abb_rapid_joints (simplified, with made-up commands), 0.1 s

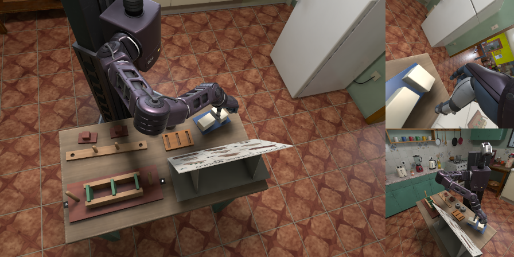R joints 113 38 -123 120 -120 37 -144, 481 -44 107, 22 -13 -97, 52 86 0, 45, tips 13 0 104, 12 78 105, 5 37 63, -8 33 55, -18 33 50. Torso joints 507. Base. Camera 508 -622 986, -12 45 -88, 89 44 11
MoveAbsJ [113.3,37.8,-123.4,120.2,-120.1,37.2,-143.7], v10, fine, tool0;
g_MoveTo 44.9;
Set_thumb [12.8,-0.3,104.4];
Set_index [12.4,77.6,105.1];
Set_middle [4.9,36.8,62.7];
Set_ring [-8.2,33.4,55.3];
Set_little [-18.3,32.8,49.5];
Set_torso [507.3];
Set_base [0.0,0.0,0.0];

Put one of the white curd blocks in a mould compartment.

MoveAbsJ [110.2,36.0,-123.5,120.1,-119.3,33.5,-146.0], v200, fine, tool0;
g_MoveTo 38.1;
Set_thumb [12.8,5.4,104.9];
Set_index [12.9,69.9,105.6];
Set_middle [4.9,36.8,61.6];
Set_ring [-8.2,33.4,55.4];
Set_little [-18.1,32.8,48.9];
Set_base [-0.1,0.0,0.0];
